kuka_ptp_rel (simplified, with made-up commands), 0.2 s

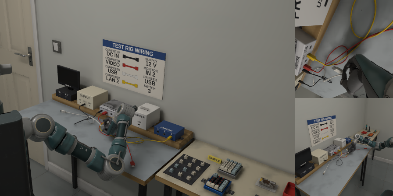R joints -38 42 74 100 88 -90 130, 296 -583 68, 94 28 -20, -18 -7 -98, 0, tips 16 40 106, 19 52 109, 7 45 63, -10 43 56, -22 41 51. Torso joints 593. Base. Camera -1080 165 903, 73 -55 -39, -58 -81 5

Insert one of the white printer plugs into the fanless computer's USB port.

PTP_REL {A1 0.41, A2 -0.21, A3 -0.23, A4 -0.76, A5 -0.22, A6 0.75, A7 -0.16}
GRIP(0.3)
